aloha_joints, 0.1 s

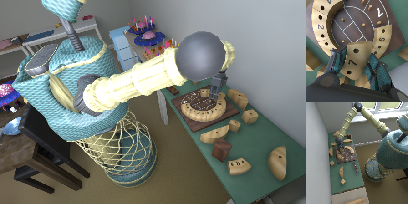R joints 124 29 42 104 -65 -57 -81, 737 -132 122, 1 -1 -100, 69 72 0, 58. Torso joints 579. Base. Camera 335 -764 803, 1 71 -71, 97 -17 -15
[2.159, 0.499, 0.732, 1.822, -1.134, -0.990, -1.409, 0.52, 0.579, 0.000, 0.000, 0.000]

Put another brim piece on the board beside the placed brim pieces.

[2.131, 0.473, 0.790, 1.876, -1.174, -0.994, -1.636, 0.45, 0.579, 0.000, 0.000, 0.000]
